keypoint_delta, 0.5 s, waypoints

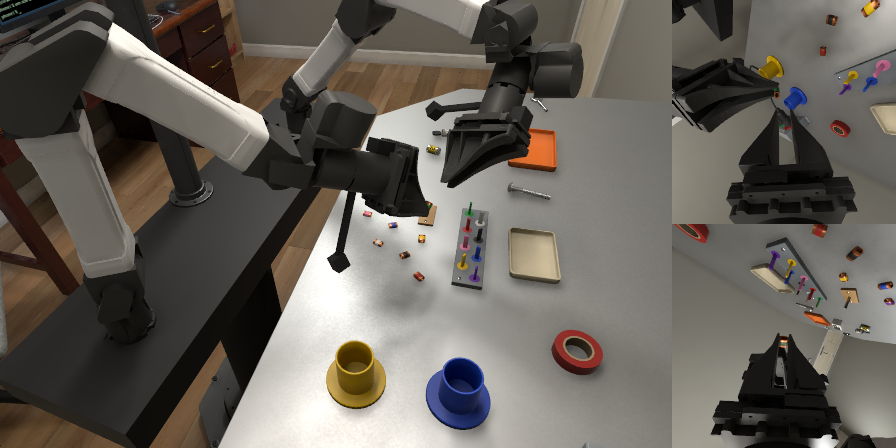R 101 442 521, 84 44 32, -47 29 84, 12. L 150 412 559, -40 59 -71, 64 73 25, 17. Camera 1389, -4 66 75, 100 6 0

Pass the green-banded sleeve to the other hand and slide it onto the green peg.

R500500500497503503501500495 L467527480508488486506489490
